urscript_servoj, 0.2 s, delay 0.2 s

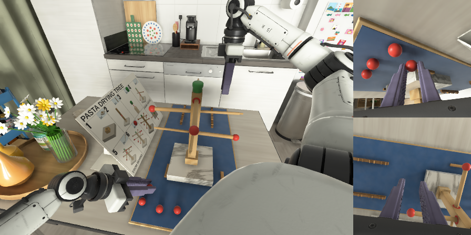R joints 162 86 -138 80 -90 115 -39, 340 -609 290, -1 0 -100, -51 86 0, 30. L joints 70 -1 -95 71 104 -43 -48, 394 -237 40, -17 -69 -70, 97 -26 1, 22. Torso joints 329. Base. Head -50 36. Camera 126 -67 554, 52 -62 -59, -77 -64 0
servoj([2.8352, 1.4937, -2.4144, 1.3899, -1.5781, 2.0082, -0.6754]) # right
rq_move(196) # right
servoj([1.2143, -0.0128, -1.6539, 1.2343, 1.8080, -0.7477, -0.8312]) # left
rq_move(211) # left
set_torso([0.329])
set_base([0.000, 0.000, 0.0000])
set_head([-0.8715, 0.6269])

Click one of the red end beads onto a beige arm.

servoj([2.8356, 1.4920, -2.4139, 1.3887, -1.5771, 2.0093, -0.6756]) # right
servoj([1.2719, 0.0187, -1.6588, 1.3767, 1.7319, -0.7025, -0.9841]) # left
rq_move(255) # left
